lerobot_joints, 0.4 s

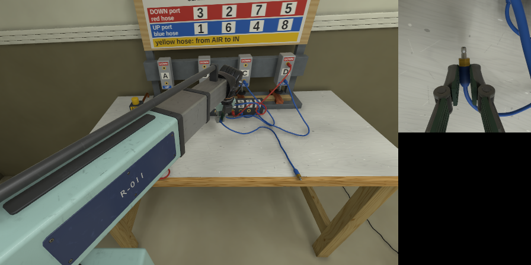R joints 28 86 110 110 14 -73 -49, 718 -293 88, 30 10 -95, 31 -95 0, 13. Torso joints 715. Base. Camera 27 -236 563, 78 4 -62, 2 -100 -5
{"j1.pos": 27.9, "j2.pos": 85.7, "j3.pos": 109.8, "j4.pos": 109.8, "j5.pos": 14.1, "j6.pos": -73.1, "j7.pos": -48.8, "grip.pos": 13, "t1.pos": 714.9, "forward.pos": 0.0, "left.pos": 0.0, "turn_left.pos": 0.0}

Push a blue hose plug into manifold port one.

{"j1.pos": 17.2, "j2.pos": 83.7, "j3.pos": 122.3, "j4.pos": 122.2, "j5.pos": 6.4, "j6.pos": -65.6, "j7.pos": -19.5, "grip.pos": 0, "t1.pos": 714.8, "forward.pos": 0.2, "left.pos": 0.0, "turn_left.pos": 0.0}
